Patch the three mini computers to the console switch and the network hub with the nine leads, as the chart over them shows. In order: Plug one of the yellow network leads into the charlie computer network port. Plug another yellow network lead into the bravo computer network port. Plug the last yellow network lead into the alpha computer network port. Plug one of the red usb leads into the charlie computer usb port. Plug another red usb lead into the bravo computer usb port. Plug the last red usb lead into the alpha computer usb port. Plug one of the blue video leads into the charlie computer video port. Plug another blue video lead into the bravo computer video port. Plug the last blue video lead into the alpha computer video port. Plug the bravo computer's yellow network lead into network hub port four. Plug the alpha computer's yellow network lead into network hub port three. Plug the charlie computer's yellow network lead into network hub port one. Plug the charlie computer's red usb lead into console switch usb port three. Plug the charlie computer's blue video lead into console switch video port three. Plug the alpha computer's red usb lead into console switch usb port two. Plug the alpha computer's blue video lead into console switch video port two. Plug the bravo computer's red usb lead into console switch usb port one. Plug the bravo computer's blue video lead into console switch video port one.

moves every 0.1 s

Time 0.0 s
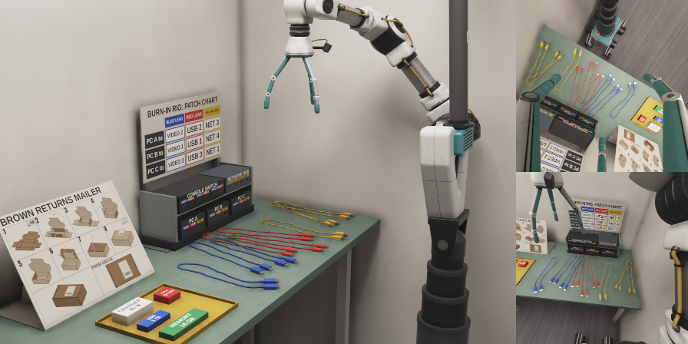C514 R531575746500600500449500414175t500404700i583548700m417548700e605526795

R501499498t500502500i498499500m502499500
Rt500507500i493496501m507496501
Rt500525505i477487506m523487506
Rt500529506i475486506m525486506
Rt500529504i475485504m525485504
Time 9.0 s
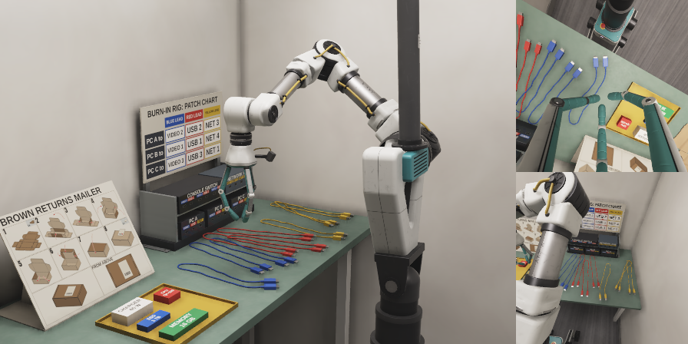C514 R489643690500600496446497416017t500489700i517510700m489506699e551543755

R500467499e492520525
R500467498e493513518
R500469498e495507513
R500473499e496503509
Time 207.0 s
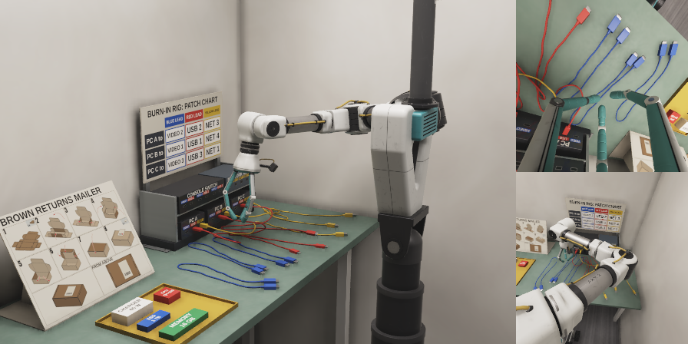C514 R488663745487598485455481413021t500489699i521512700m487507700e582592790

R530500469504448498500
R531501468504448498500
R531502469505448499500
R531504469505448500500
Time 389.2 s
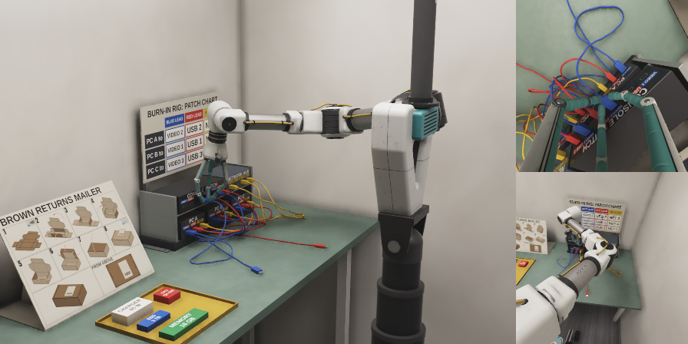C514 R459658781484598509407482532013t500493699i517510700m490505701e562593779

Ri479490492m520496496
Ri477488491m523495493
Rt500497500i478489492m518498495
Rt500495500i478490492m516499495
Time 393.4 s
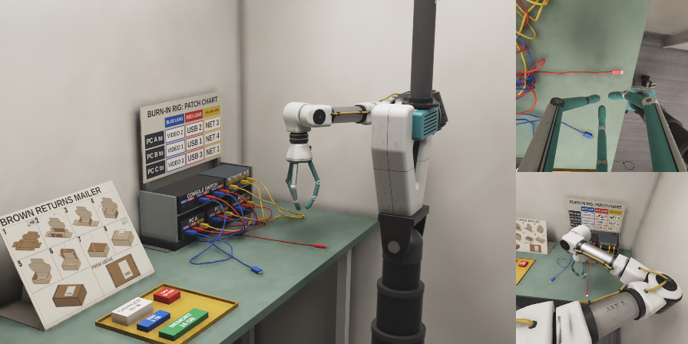C514 R536659760503600494566493425019t500489700i519510700m487508699e618588796

R540530488502447501500e531501497
R538535489502449501500e531504496
R532539491502459501500
R524539493501470501500
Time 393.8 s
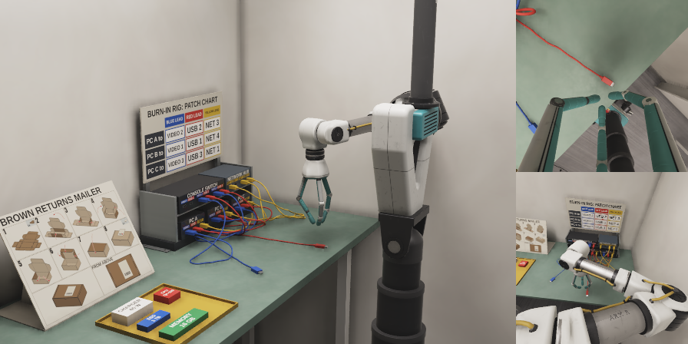C514 R548671758504600498596495472019t500489700i519510700m487508699e628589795

R514532495500483501500
R507523498
hold
R501504499
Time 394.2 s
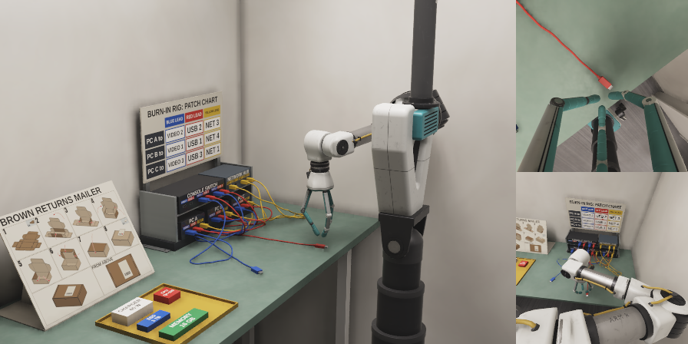C514 R551679757504600498598496482019t500489700i519510700m487508699e631591794

R500500498
hold
hold
R498500503
R496503507
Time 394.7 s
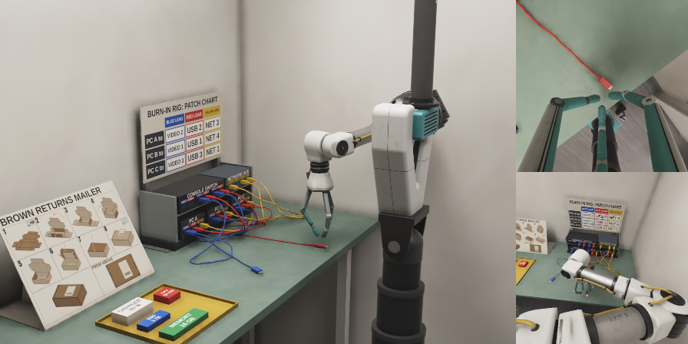C514 R551679758504600498598496482019t500489700i519510700m487508699e631591794

R493508513
R492513516
R493518514
R495521511500501500500
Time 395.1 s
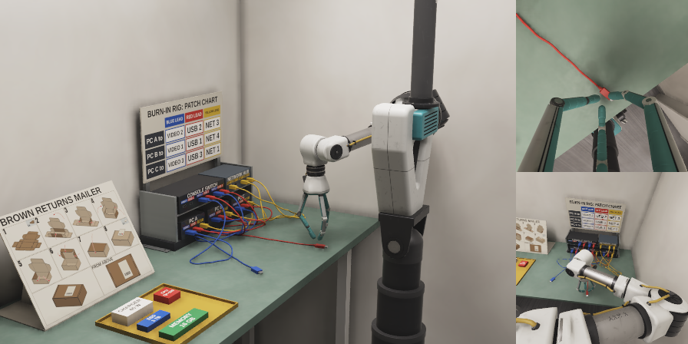C514 R548685763504600498598496482019t500489700i519510700m487508699e630592794

R497521506
R499518502
R500513499
R501508499
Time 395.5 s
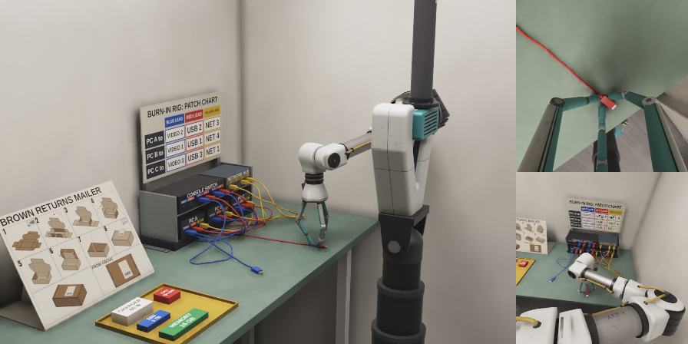C514 R548691764504600498598495481019t500489700i519510700m487508699e628595794

hold
hold
hold
Rt500502500i491495499m508495500
hold
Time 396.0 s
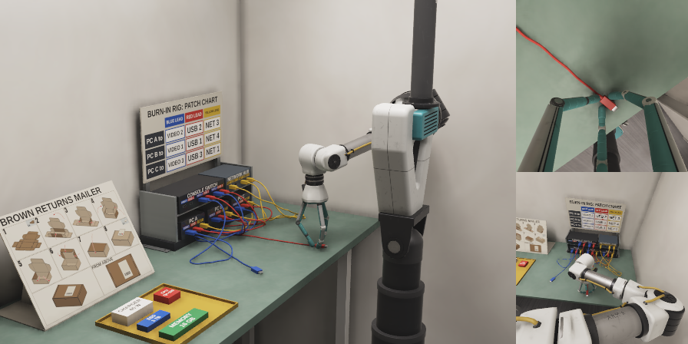C514 R548691764504600498598496481017t500489700i517510700m488507699e628595794

hold
Rt500502500i488494499m509496499
Rt500504499i483491497m512495497
Rt500506499i482491496m516495496
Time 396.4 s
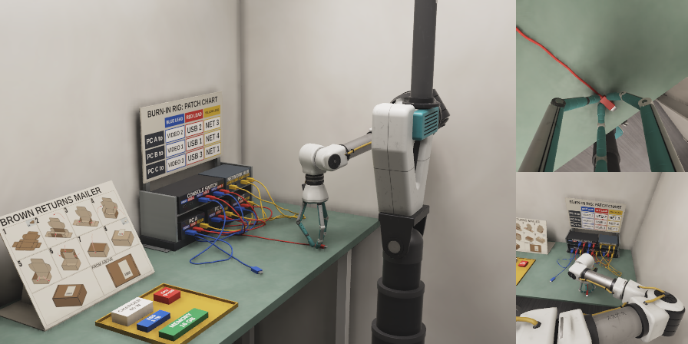C514 R548691764504600498598496481012t500490700i514508702m490503701e629595794

Rt500507498i478489492m520495493
Rt500508497i477489491m523496491
Rt500509496m524497491
hold
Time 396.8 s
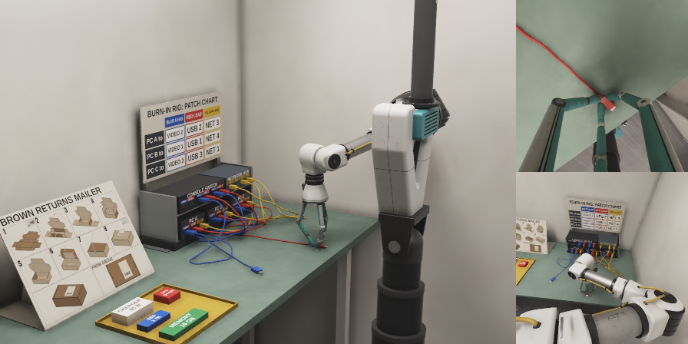C514 R548691764504600498598496481010t500491700i514508702m491503701e629595794

hold
hold
R499495498
R498488498t500500501i492496496m505499497
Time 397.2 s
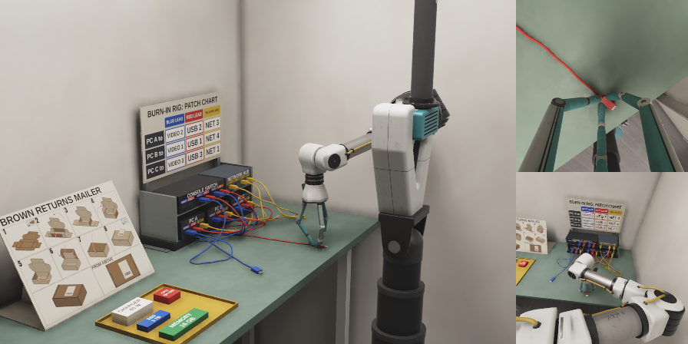C514 R548691764504600498598495481010t500491699i515507702m492504701e628595794

R494475498500501500500i489495494m508499495
R488464498501505500500i487496494m509499494
R479457497501516500500i482495493m514498494
R471455496500528500500t500503499i477493492m517497494e479492504
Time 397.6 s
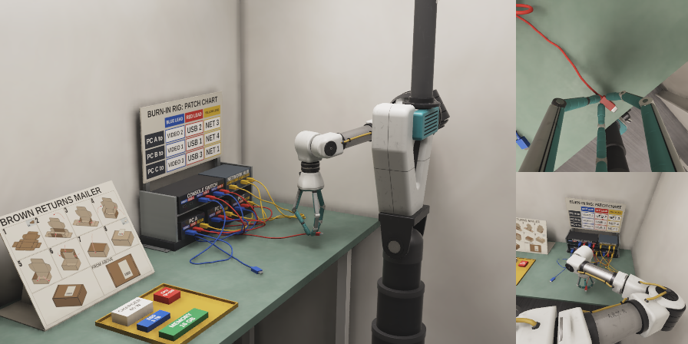C514 R543679764504600498596496471011t500490700i514507700m491504699e626593794

R467460495500538500500t500504498i475493491m520497495e475493504
R466466495500544500500
R467471495500547500500
R467474496500547500500t500501500i495496499m505499499
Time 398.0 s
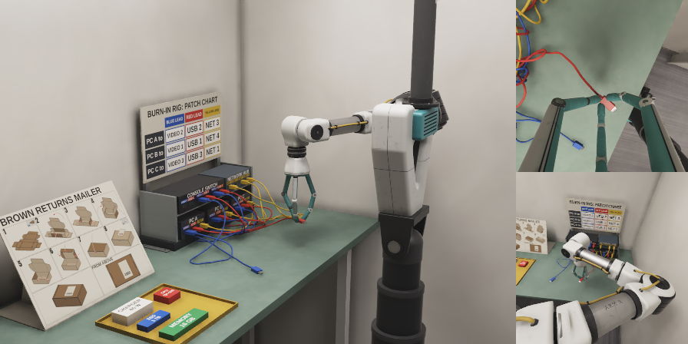C514 R531668763502600497569496428011t500491700i514508700m491504700e617592795

R466476496500547500500i491494499m509499498
R465478495500547500500i487491498m512498497
R465480495500547500500t500502499i481490495m516498495
R464481495500547500500t500503498i476490491m518497494e470500497
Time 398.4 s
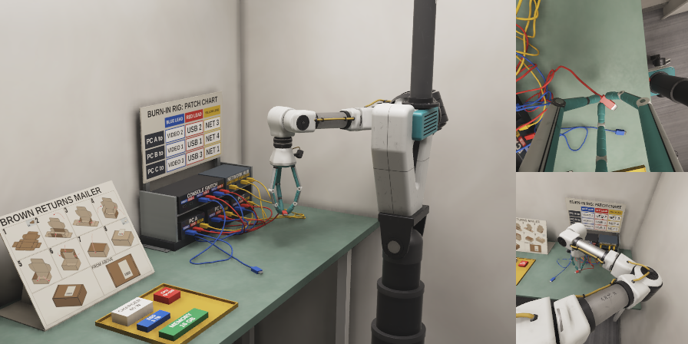C514 R519660761500600496520496402011t500490700i515505702m491503701e606592795

R465482495500547500500t500505497i475492491m521497492e471497497
R464483495500547500500
R463484495500547500500
R462485496500547501500
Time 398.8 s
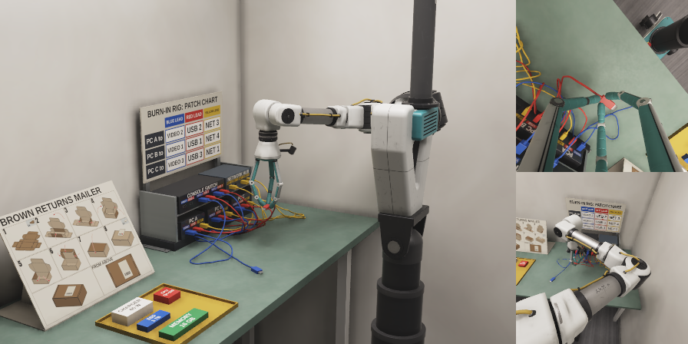C514 R506655760499600496465495406010t500490699i515506702m492503700e595592793

R462487496501547501500
R462488496501547501500
R461490496500546500500
R460491497500546500500
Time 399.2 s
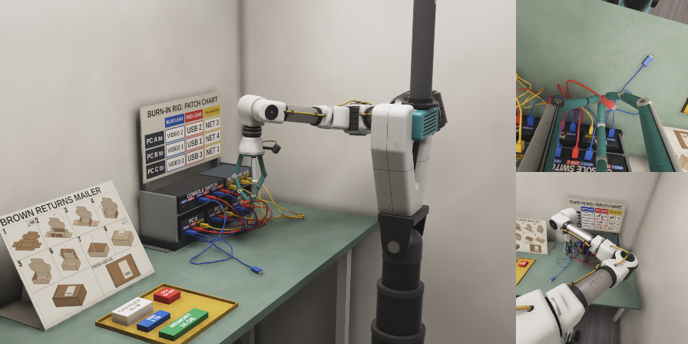C514 R492651760496600498421496439010t500490699i515506702m492503700e583593790

R460494498500547501500
R460496500500547501500
R459499501500548501500e466500483
R457502504500547501500
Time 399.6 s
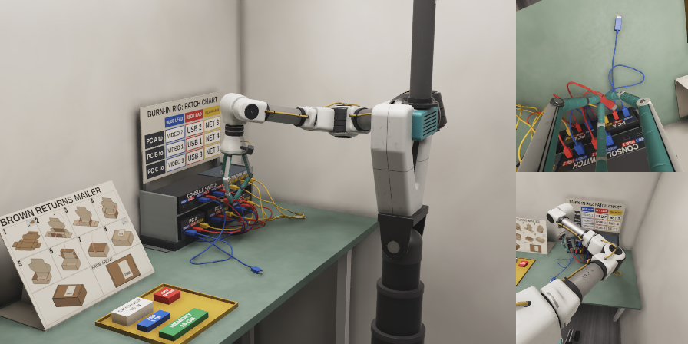C514 R478651760496600500401496491010t500490699i515506702m492503700e570594784

R454508508500542501500
R453512512500534501500
R457514515501522501500
R464513515
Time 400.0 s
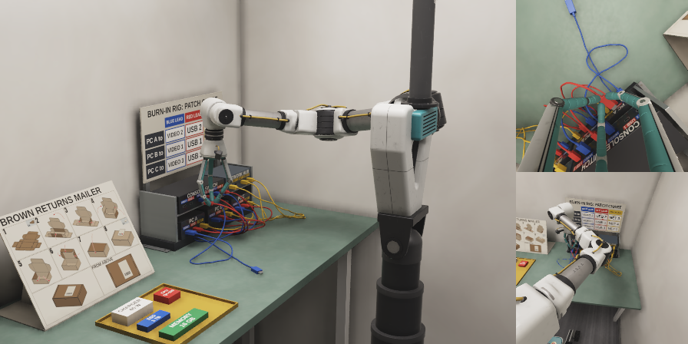C514 R462655765496600501404496528010t500490699i515506702m492503700e557594776

R475509512
R484505508
R492501504
hold
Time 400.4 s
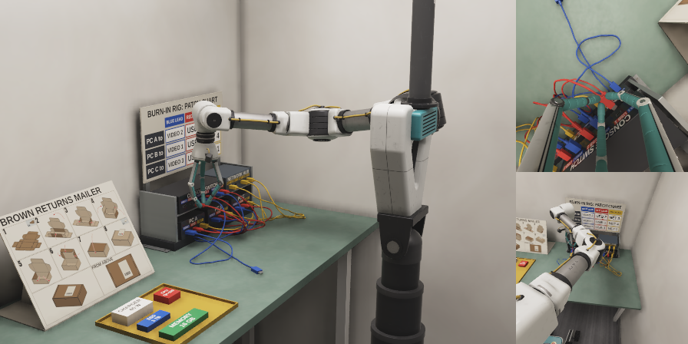C514 R456657768495600502405495529010t500490699i515506702m492503700e552594771

R500499499500500500500
hold
hold
R500499500498503502500
R500499501495507504500
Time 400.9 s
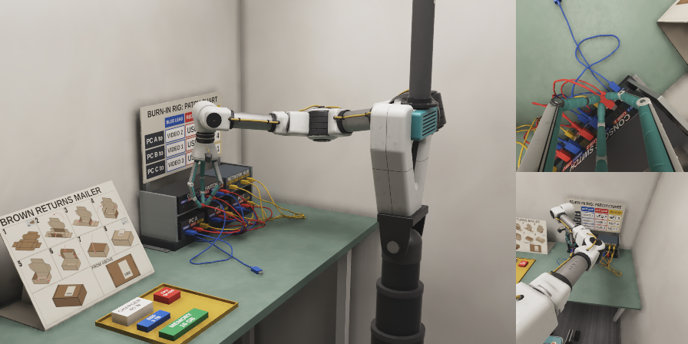C514 R456657768494600501405494531010t500490699i515506702m492503700e552594771

R500499502494508505500
R500499502495508505500
R500498501497505503500
hold
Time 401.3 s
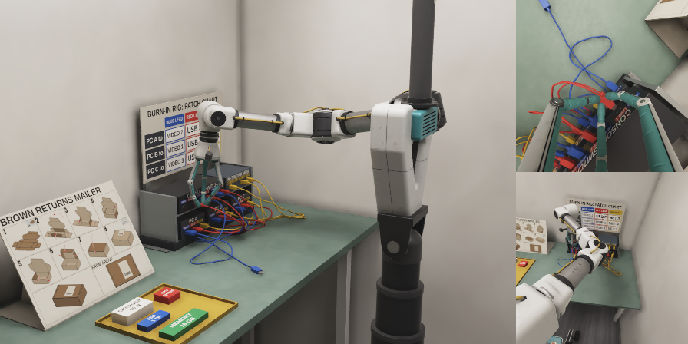C514 R455657769489599496408492539010t500490699i515506702m492503700e555596774

hold
hold
hold
hold
R501499498
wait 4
R499498499499501500500
R497498500
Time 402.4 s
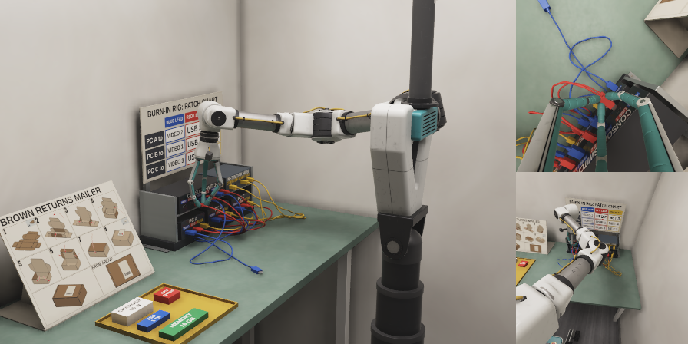C514 R456657769489599495409492540010t500490699i515506702m492503700e555596774

R496498500
R496499501
R496498501
R496498501
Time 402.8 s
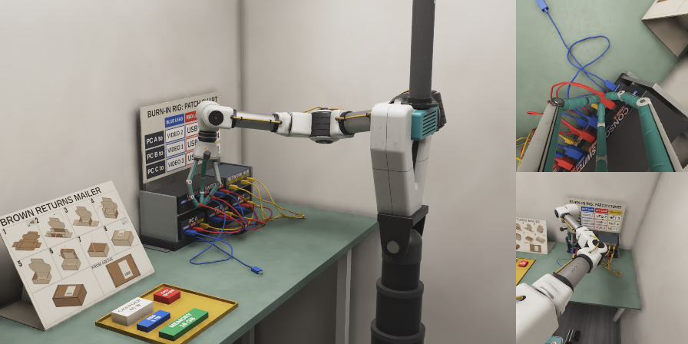C514 R454657770489599494409492540010t500490699i515506702m492503700e554595773

hold
hold
hold
Rt500514497i491500495m505501499
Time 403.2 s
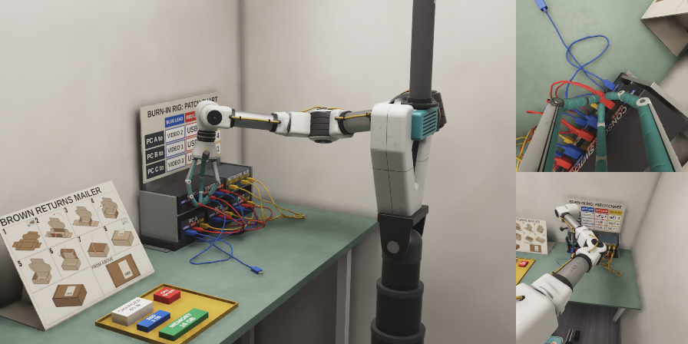C514 R453657770489599494409492540010t500490699i515506702m492503700e553595772

Rt500519495i490502495m507501498
Ri488502495m510501497
Ri482498493m514498495
Ri478493492m517495494
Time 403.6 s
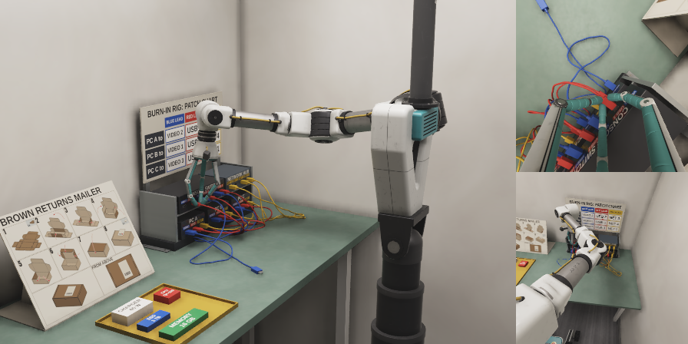C514 R454657770490599494409493540010t500495699i515510701m491506701e553595772

Ri476490491m520492492
R497498500i477489491m523490490
hold
hold
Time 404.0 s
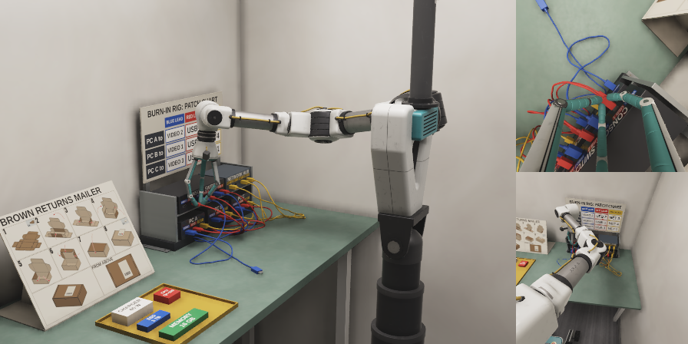C514 R454657770490599494409493540009t500494699i514509700m491505700e553595772

hold
R497498501504500505500
R495498502506500509500e514503511
R493498503507500511500
